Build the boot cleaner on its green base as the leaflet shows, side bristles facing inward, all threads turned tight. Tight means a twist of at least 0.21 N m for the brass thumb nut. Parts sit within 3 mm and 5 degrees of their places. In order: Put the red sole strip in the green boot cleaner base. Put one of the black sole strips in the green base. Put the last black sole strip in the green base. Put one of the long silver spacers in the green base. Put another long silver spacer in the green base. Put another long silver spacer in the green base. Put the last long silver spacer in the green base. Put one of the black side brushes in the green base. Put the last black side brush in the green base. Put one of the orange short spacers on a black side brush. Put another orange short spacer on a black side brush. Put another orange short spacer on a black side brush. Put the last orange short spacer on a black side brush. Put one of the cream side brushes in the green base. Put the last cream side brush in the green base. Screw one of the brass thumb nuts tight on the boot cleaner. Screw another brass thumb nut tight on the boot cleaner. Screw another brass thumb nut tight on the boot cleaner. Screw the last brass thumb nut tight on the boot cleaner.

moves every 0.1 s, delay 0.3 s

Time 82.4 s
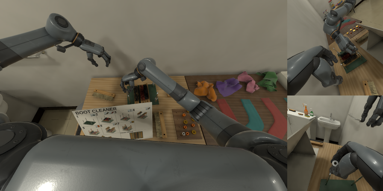C561 R475635335485592464403493522011t517531623i524557625m506560624r486543556e567602285 L442600359502600501401502489044t517484623i526423625m506423624r487460566e384544280 E504560

R500502500497498497500t502516495i499490496e499492508
R499502500497499498500e501491509
R500503500498499498500
R500506500e500496504
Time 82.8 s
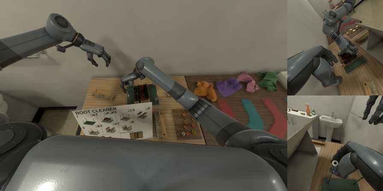C561 R475636334489591460402497520011t517531623i524557625m506560624r486543556e565601287 L442600359502600501401502489044t517484623i526423625m506423624r487460566e384544280 E504560

R500508499
hold
hold
R500500500
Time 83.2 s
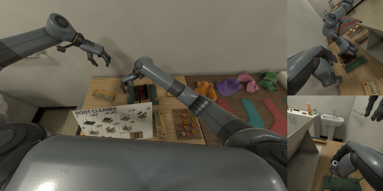C561 R475638334492590458402500519011t517531623i524557625m506560624r486543556e565598289 L442600359502600501401502489044t517484623i526423625m506423624r487460566e384544280 E504560

hold
R500501500
R500505500
R500512500
R500521500
